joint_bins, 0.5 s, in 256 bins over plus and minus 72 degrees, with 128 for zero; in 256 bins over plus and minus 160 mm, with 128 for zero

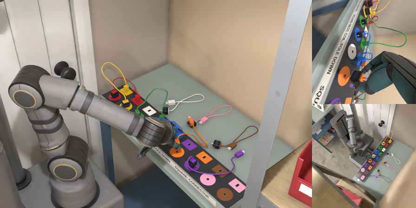R joints 40 -20 -8 137 54 59 -148, 351 -130 943, 50 -26 -82, 49 87 2, 11, tips 12 22 104, 13 54 105, 6 38 53. Torso joints 432. Base. Camera -251 -778 1838, 48 59 -65, 78 -62 1

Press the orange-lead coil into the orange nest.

128 128 128 128 128 128 128 0 128 128 128 128 128 128 128 128 128 128 128 128 128
